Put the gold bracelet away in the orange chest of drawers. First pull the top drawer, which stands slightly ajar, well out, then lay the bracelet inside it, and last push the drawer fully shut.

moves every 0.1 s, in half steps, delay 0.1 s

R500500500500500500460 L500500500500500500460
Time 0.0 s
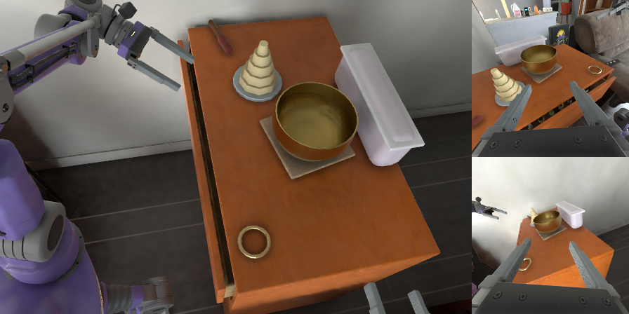C560 R571644275495528596594534495080e475594217 L479650390586544474472499404080e423581313

R495500502499498497460 L501506503501498503460
R486502504496492491460 L501516510501494507460
R468506512492484482460 L503536520501488514460
R448510519486474472500 L503560531501480523460
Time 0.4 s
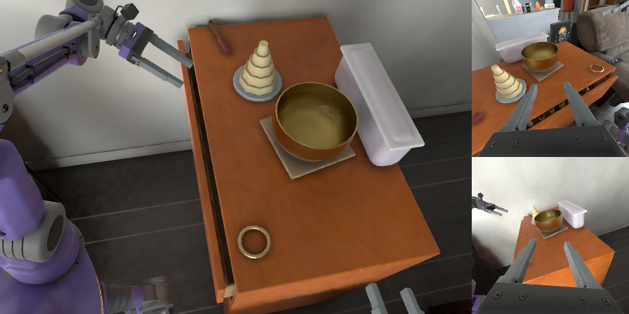C560 R569644275493530595596529498052e475594217 L479653391585548477475498403048e423581313

R434514523482468462500 L504576541501474531460
R429516524480462459500 L503586548503472536500
R432516524479460456500 L502590549504470539500
R438518520479460456500 L502590549504468539500
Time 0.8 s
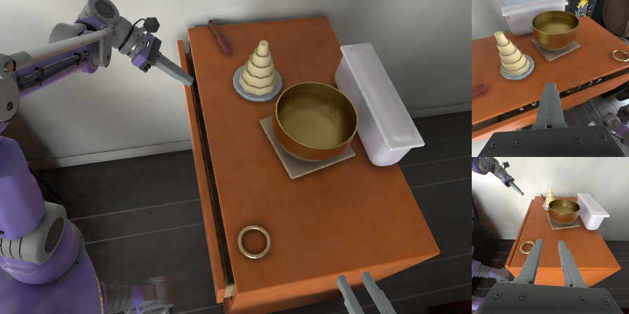C560 R555647280481546587598503520033e468590220 L480670401574566492494495400000e424582315

R447518516479460456500 L501584547503470536500
R453520515477460455500 L502578542504472534500
R455522514477460455500 L502560533503478527500
R454526516480460454500 L500538521501486519500
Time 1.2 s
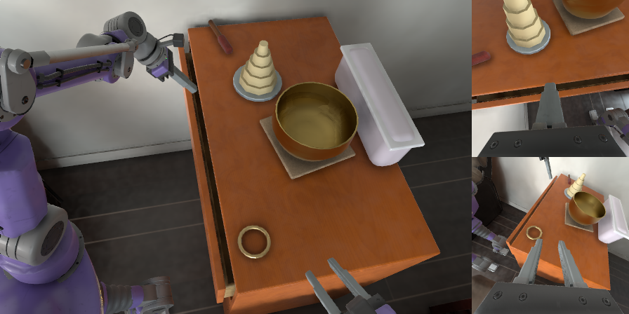C560 R544652284476567571583477550033e460586221 L481688410555583508516499401000e427583321

R454530517480460454500 L499520511501492510500
R453534519479460456500
R454536520480464459500
R456536521481466460500
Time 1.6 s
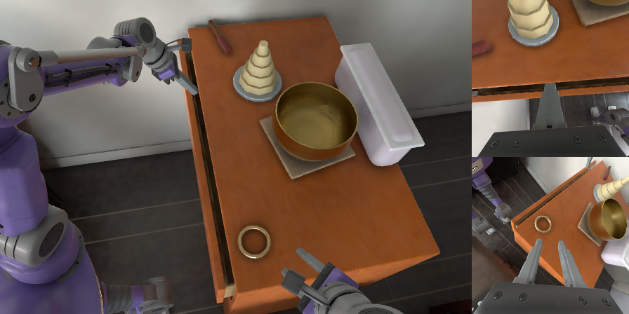C560 R533658288483583553554463576033e450582221 L480692412549586511521500402000e429584323

R465530517485472469500
R478520511490482481500
R491510504494492490500
hold
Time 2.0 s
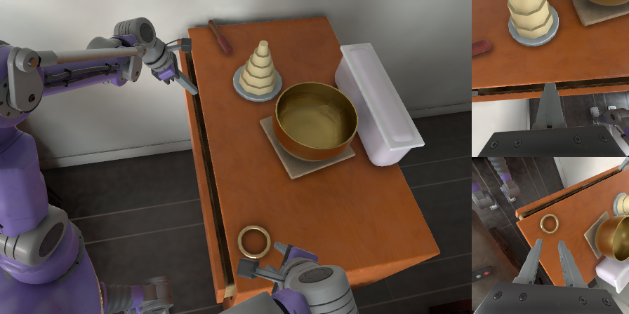C560 R527664291492590542531462587033e443581219 L480692412549586511521500402000e429584323

hold
R500500500500500500500 L500502500
R499504502499496497500 L502512501
R496510503497494494500 L503524499
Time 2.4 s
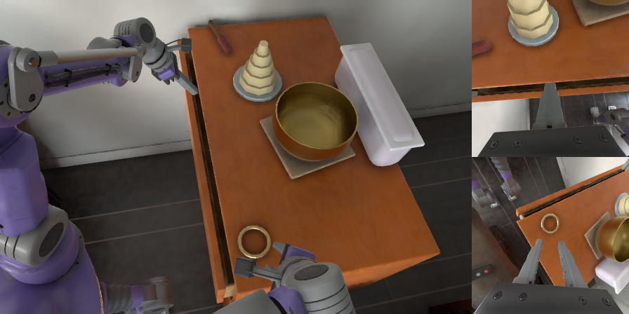C560 R527664291493591542530462587033e442580219 L480692412549586511521500402000e429584323

R493516505493488487500 L504540500
R491522509490484481500 L504548500499502502500
R490528510490480476500 L503546502
R487530511490478474500 L502542501
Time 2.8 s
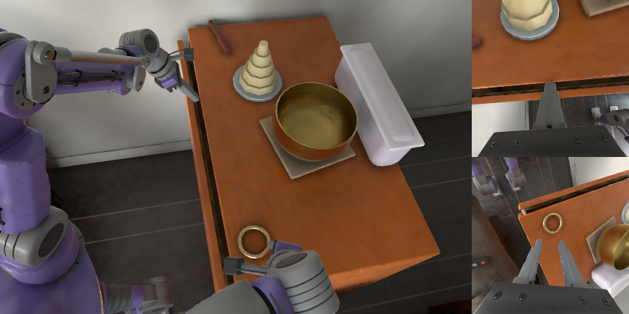C560 R525668293500593536517464592033e441580218 L481701412549587510520500402000e431586328

R490530510488476473500 L500536500
R491530509487476474500 L498530499
R492530509487478474500 L497528501
R492530509487478474500 L494526499
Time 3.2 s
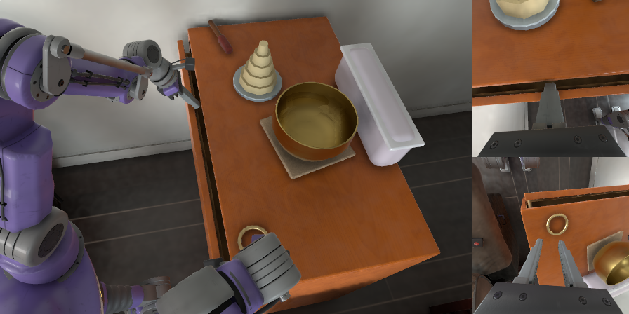C560 R523675295513595529494471596033e439580217 L481708412549587510520500402000e433589334

R492530509487476474500 L478520494
R493530512488476473500 L463516493
R493528512488478473500 L443512491
R494528510487478474500 L427510487
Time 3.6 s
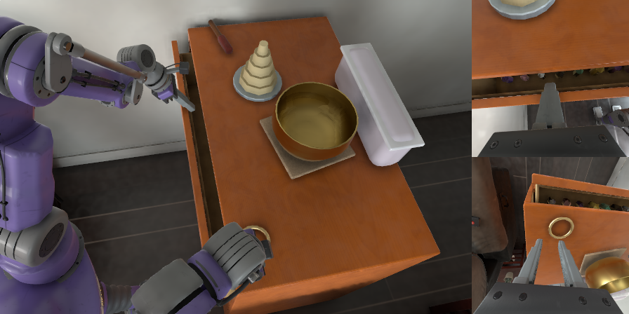C560 R522682297527593524472484595033e439580216 L476710411549586510520500402000e432590336

R497526510488478477500 L417506485
R497522510491480479500 L413506483
R498516508493486484500 L411504482
R498510503494492490500 L411504482
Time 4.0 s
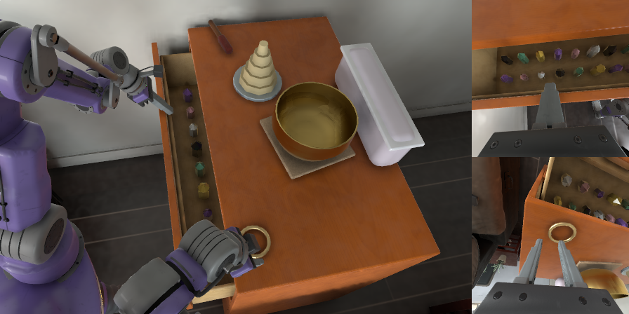C560 R521687299539589522456497590033e440580217 L459711408549587510520500402000e428588335

R499506502 L413504483
L414504482
L416502483
L422502484
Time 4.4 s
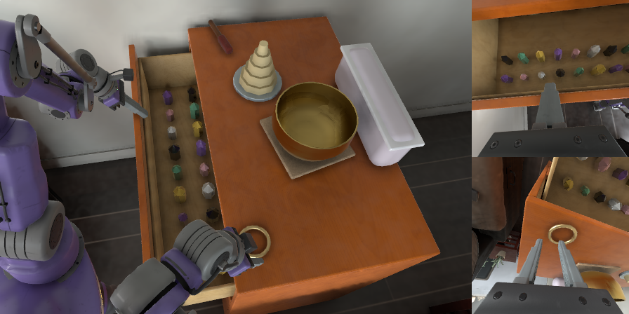C560 R521688299542588521454500589033e441580218 L441711404549586510520500402000e422587335

L440502489
L461502492
L481502496
hold
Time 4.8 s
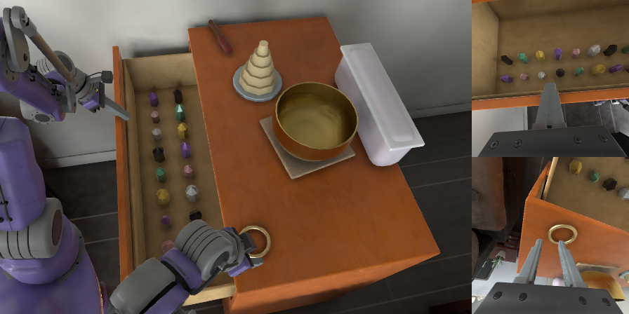C560 R521688299542588521454500589033e441580218 L430711401549587510520500402000e418587336

hold
R505508503 L496490500
R511520504 L489478499
R518534505 L478468494
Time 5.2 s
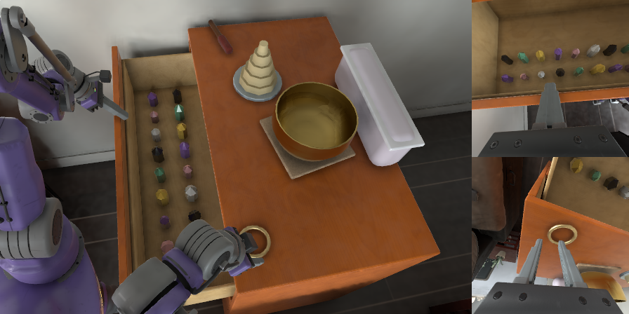C560 R522689299542588521454500589033e441580219 L429710401549587510520500402000e418587335

R523542508 L465466492
R520538509 L444480489500498500500
R515530506 L436502487
R509522505 L457534492
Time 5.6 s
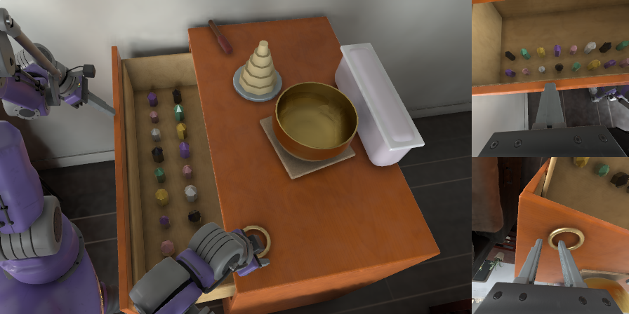C560 R526698301542588521454500589033e448582225 L420705399549587511521500402000e417584330

R507516504 L481556496
L496550500
R503506502 L500534500
L503516499
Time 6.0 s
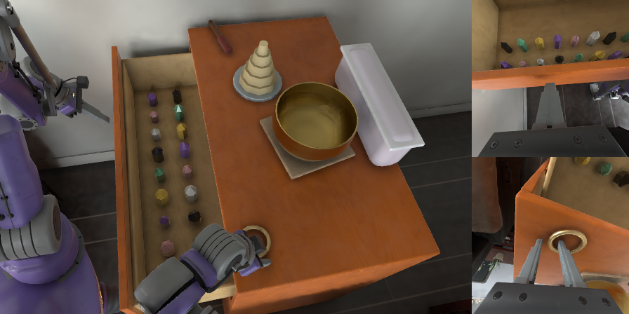C560 R527700301541588521454500589033e450583228 L416714399549586511521500402000e412588340

hold
hold
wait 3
L503500504
hold
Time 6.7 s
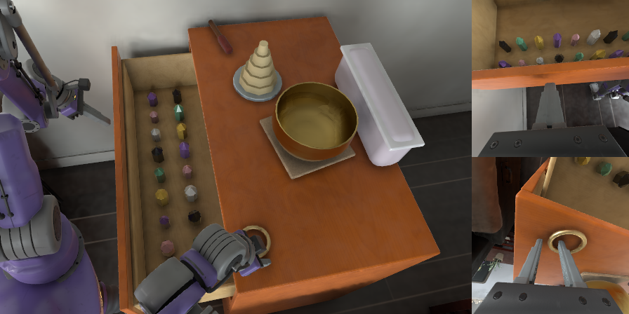C560 R527700301541588521454500589033e450583228 L416716398549587511521500402000e411589342

hold
hold
R503506502500500500467
hold
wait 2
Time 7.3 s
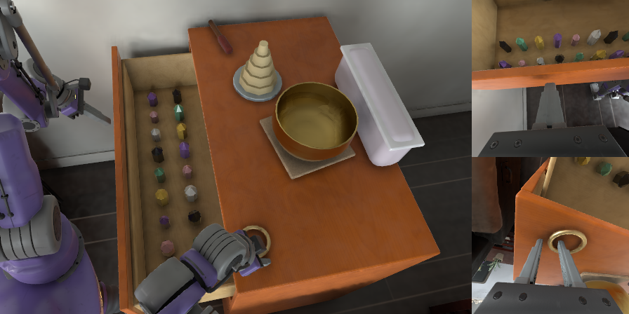C560 R527700301541589521454500589024e450583228 L416716399549587511521500402000e412589342

hold
hold
R502500501
R502492501
R496476500
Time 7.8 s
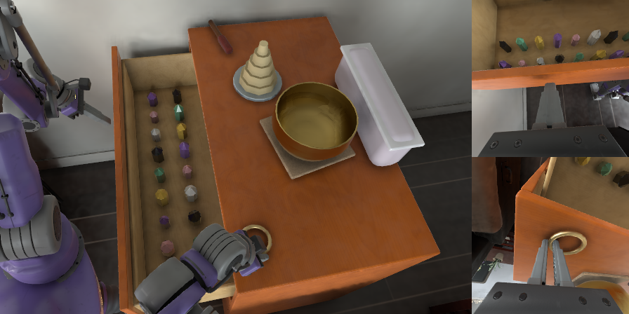C560 R527700301541588521454500589010e450583228 L416716399549587511521500402000e412589342

R483458497
R481456496501500498500
R486466497
R492480498
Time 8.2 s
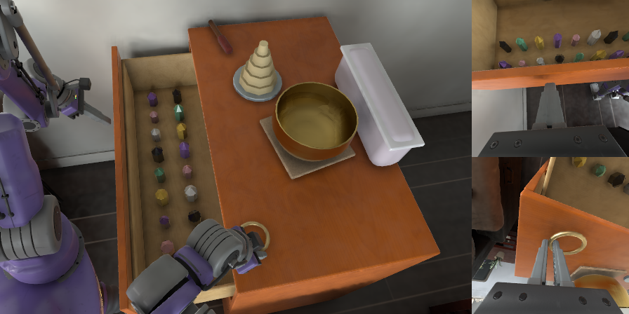C560 R524692301542588521454500589010e445581223 L416716399549587511521500402000e412589342

hold
hold
hold
R490500506500502500500
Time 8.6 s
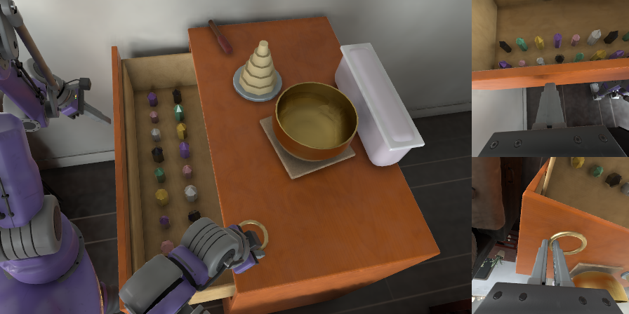C560 R523690301542588522454500589010e443581221 L416716399549587511521500402000e412589342

R474500513500506500500
R451498525500510500500
R432498535500514500500
R418500544499518502500
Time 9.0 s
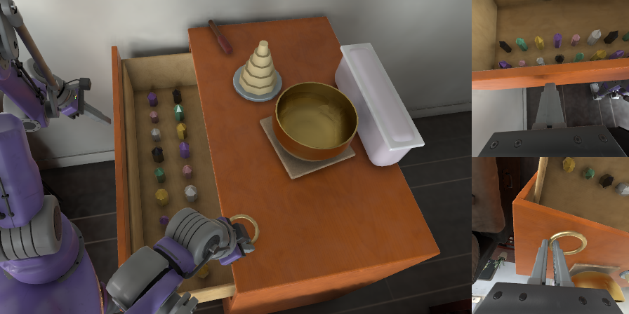C560 R516690305543588519459500591010e443581221 L416716399549587511521500402000e412589342

R411502549499520502500
R409510552500520500500
R416526552502520501500
R437554547501516503500
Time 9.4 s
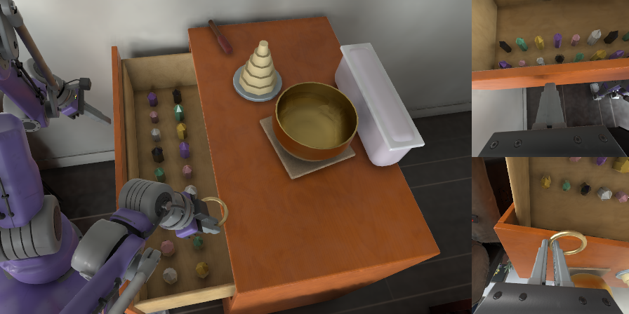C560 R497691315546588512473500596010e444581225 L416716399549587511521500402000e412589342

R461578540
R490594531499502502500
R511600522
R523598515
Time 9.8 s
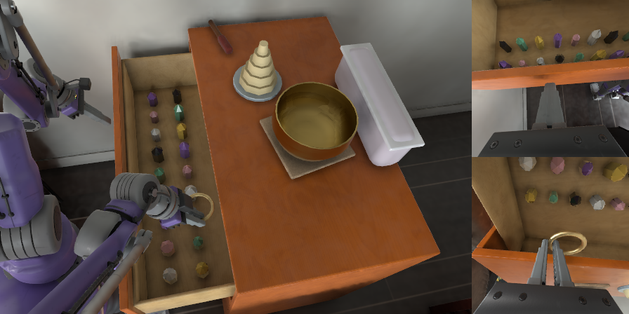C560 R490709323546588510479500598010e448587243 L416716399549587511521500402000e412589342

R532592513
R537588512
R540586511
R543584510
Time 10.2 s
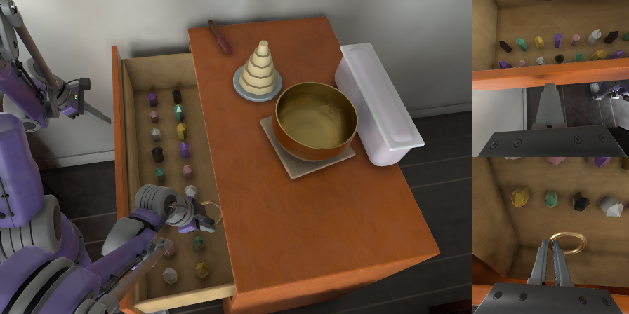C560 R498729326546588510479500598010e456598261 L416716399549587511521500402000e412589342

R543582510
R539576508
R536570506
R531560506
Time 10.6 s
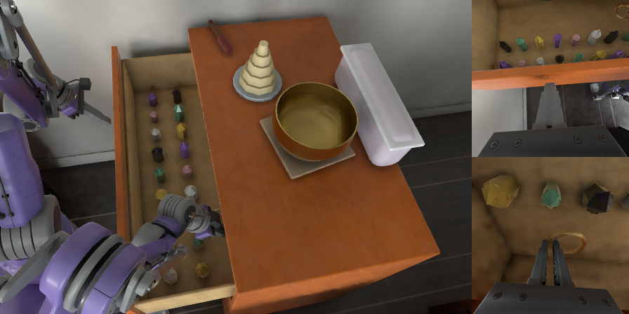C560 R506746328546588510479500598010e464612272 L416716399549587511521500402000e412589342

R528552507
R520540505
R515530502
R511522501
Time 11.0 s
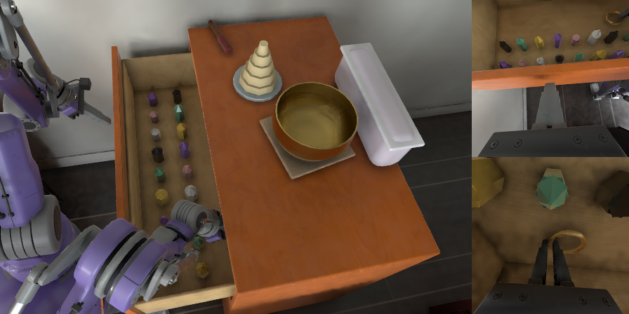C560 R512757329546588510479500598010e468623277 L416716399549587511521500402000e412589342

R508516502
R505508503
hold
hold
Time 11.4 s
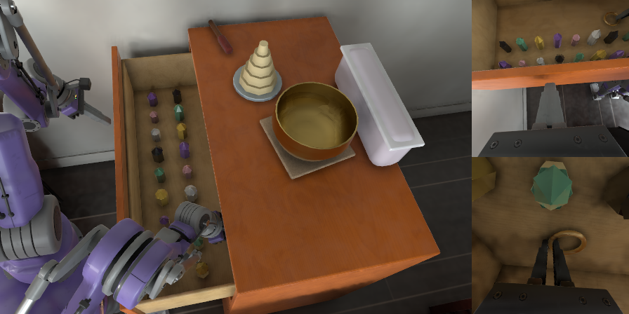C560 R513760329546588510479500598010e470626278 L416716399549587511521500402000e412589342

hold
R501500498500502500518
hold
R500500500
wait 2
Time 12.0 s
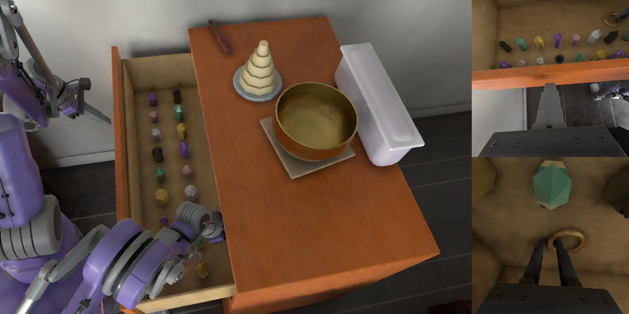C560 R513760329546588509480500598028e470626278 L416716399549587511521500402000e412589342

hold
R496494500
R492484498
R481464496
R469442494
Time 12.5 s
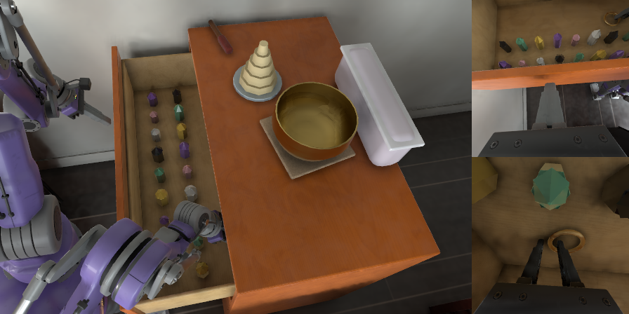C560 R513758329546588509480500598028e469624278 L416716399549587511521500402000e412589342

R459424491
R455412491
R450406490
R450404488
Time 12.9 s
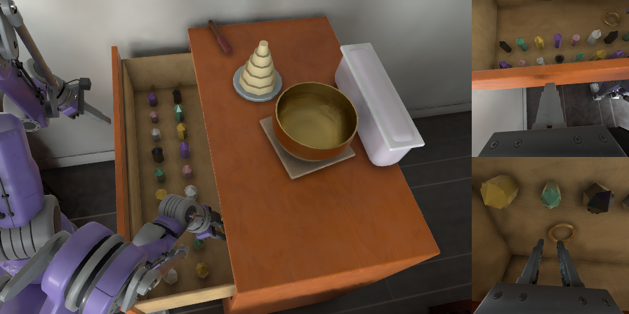C560 R504742328546588509480500598028e463610271 L416716399549587511521500402000e412589342

R451402489
R453402490
R455400491
R458398493
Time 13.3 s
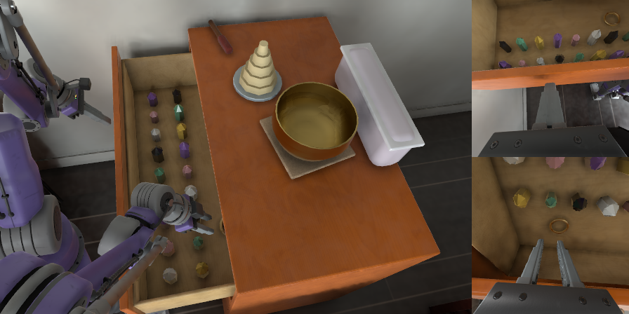C560 R494721325546589509480500598028e453595257 L416716399549587511521500402000e412589342

R464400494
R471408495
R480426495
R488450498
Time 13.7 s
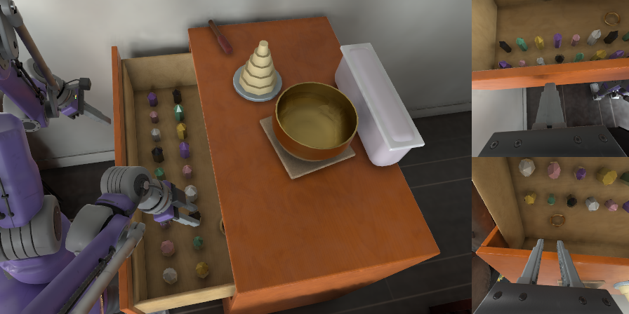C560 R486700323546589509480500598028e446585239 L416716399549587511521500402000e412589342

R493472501
hold
R500498500
hold
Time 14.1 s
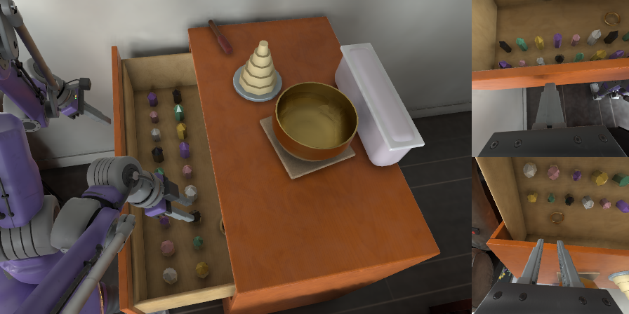C560 R483692323546588509480500598028e444583234 L416716399549587511521500402000e412589342

hold
R501496494500500500540 L511500501
R503492486500500500540 L523498504
R508484470500500500540 L536496506
R510476457500500500540 L545498509
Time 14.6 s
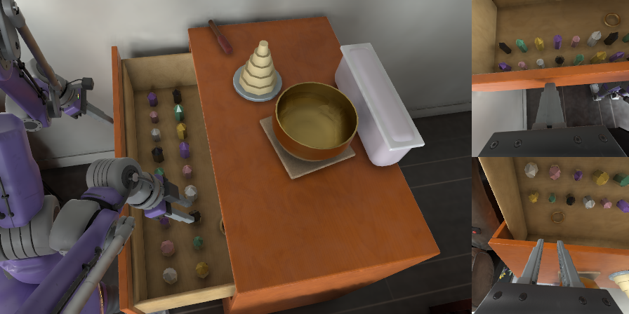C560 R484691321546588509480500598032e444582232 L419715399549587511521500402000e413589342

R511472449500500500534 L570498514
R513470443 L587500517
R515468440 L597500520
R513468441 L597500520
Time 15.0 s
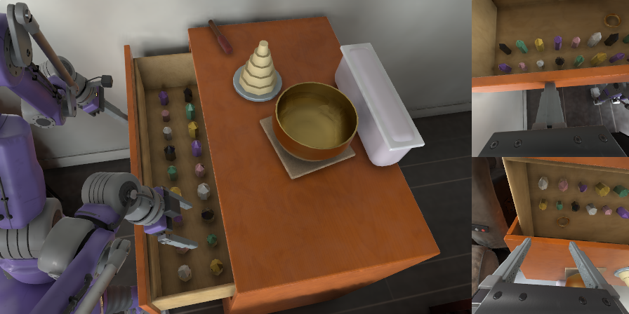C560 R486685311546588509479500598080e441580219 L432715402548587511521500402000e418589340

R511470444 L597500520
R510474453 L597500520
R510482466 L598500521
R506488481 L597500520
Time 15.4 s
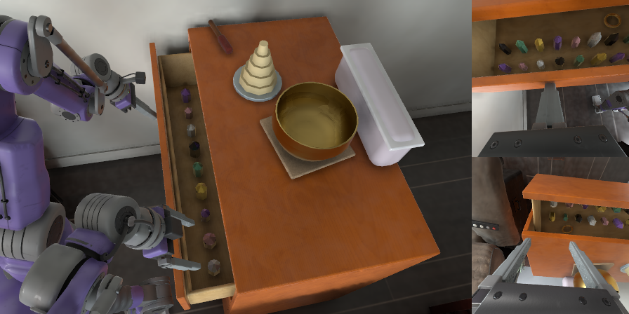C560 R489679299546588509479500598080e436580204 L452715406548587511521500402000e426589339

R503494490 L588500519
L578500516
L566500514
L551500511
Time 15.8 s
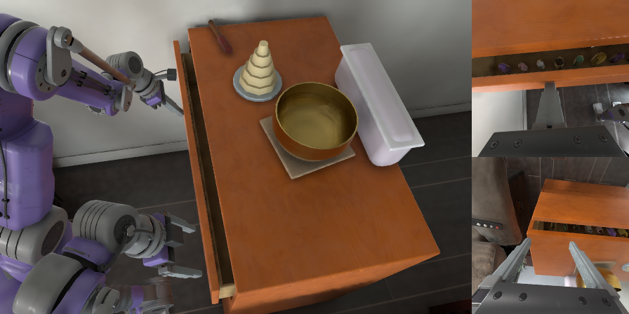C560 R489677296546588509479500598080e434581200 L471715410548587511521500402000e432591339

L537500507
L528498507
L522498506
L516500504
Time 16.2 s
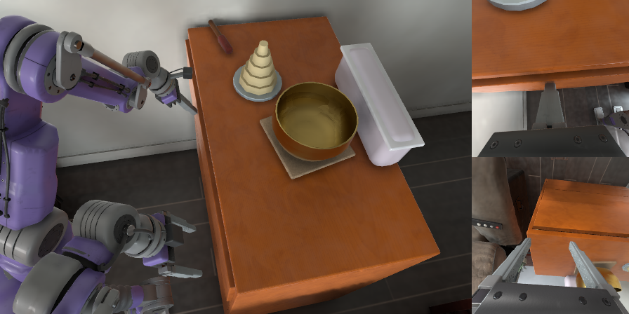C560 R489677296546588509480500598080e434581200 L480715412548587511521500402000e434592339

L512500502
L511500501
L508500502
hold
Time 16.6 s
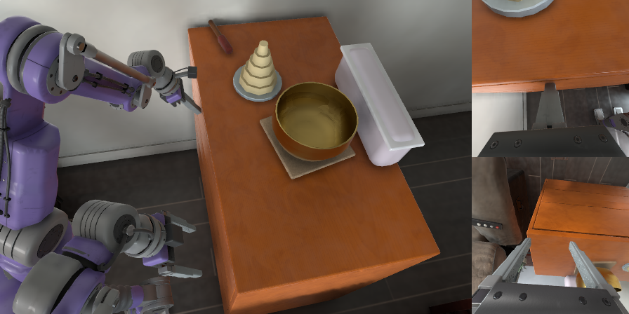C560 R489677296546588509480500598080e434581200 L482715413548587511521500402000e435593339

hold
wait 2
R502502501
hold
hold
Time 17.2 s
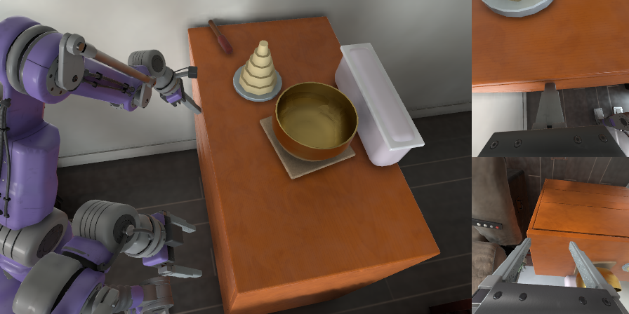C560 R489677296546588509480500598080e434581200 L482715413548587510521500402000e435593339

R503500499
hold
L504500500499500497540
L496498500499500497540
L481492496501500498540
L457480492501500498540
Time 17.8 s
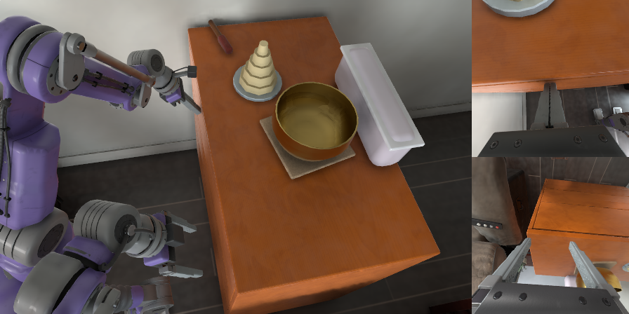C560 R490677296546588509480500598080e434581200 L481715413548587510521500402008e435593340

L439466486501500498540
L436448487500500500540
L444434489500500500536
L453430490
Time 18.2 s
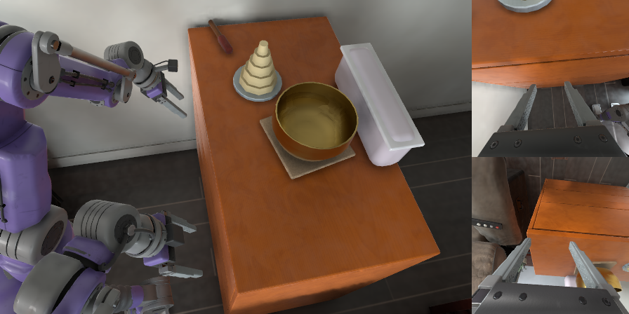C560 R490677296546588509480500598080e434581200 L469706410549587510521500402065e430588333

L459434491
L470450492
L481470496
L492486498
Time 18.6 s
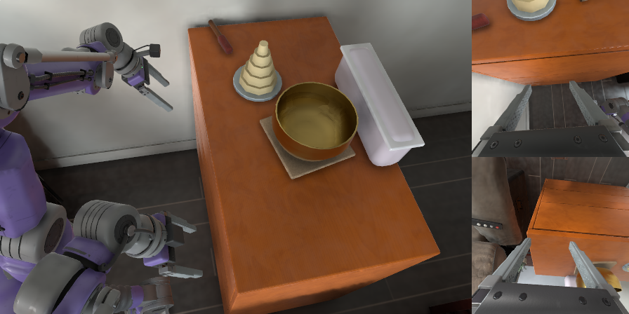C560 R490677296546588509480500598080e434581200 L461693408549587511521500402080e425583321

hold
hold
hold
hold
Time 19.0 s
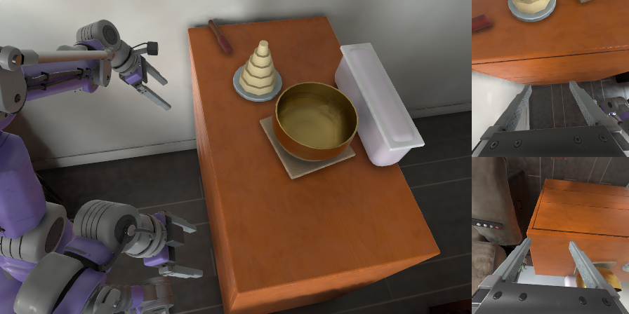C560 R490677296546588509480500598080e434581200 L461692408549587511521500402080e425582319

hold
hold
hold
hold
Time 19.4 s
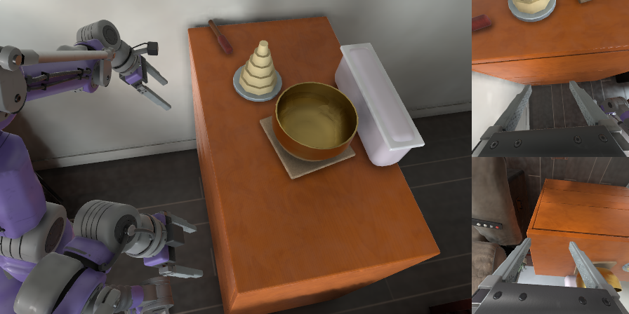C560 R490677296546588509480500598080e434581200 L461692408549587511521500402080e425582319

hold
hold
hold
hold
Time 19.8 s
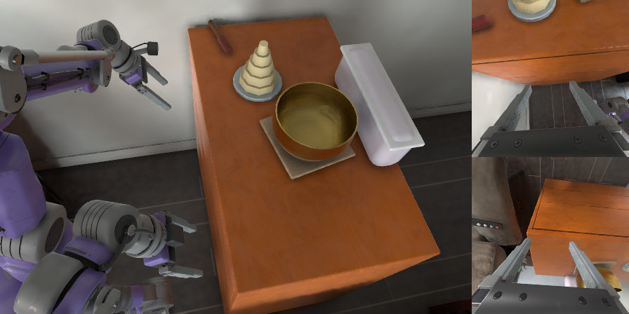C560 R490677296546588509480500598080e434581200 L461692408549587511521500402080e425582319

done
